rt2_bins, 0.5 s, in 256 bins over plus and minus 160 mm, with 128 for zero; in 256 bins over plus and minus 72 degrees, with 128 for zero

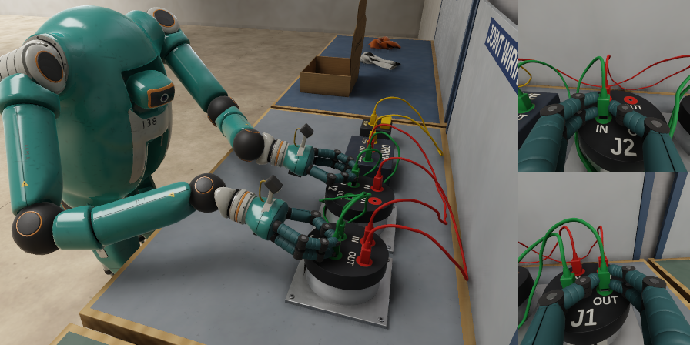R 661 -317 106, 98 -6 -18, -6 -100 2, 10, tips 0 -13 144, 12 14 146, -12 14 145. L 665 -78 107, 98 6 -18, 6 -100 -3, 11, tips 0 14 144, 12 -14 145, -12 -14 146. Base. Camera 719 -854 539, -28 82 -49, 95 32 -1

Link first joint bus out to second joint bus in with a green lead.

0 128 128 122 128 130 128 255 128 128 128 128 128 128 128 128 128 129 128 122 128 130 128 255 128 124 124 128 131 126 128 132 125 128 128 128
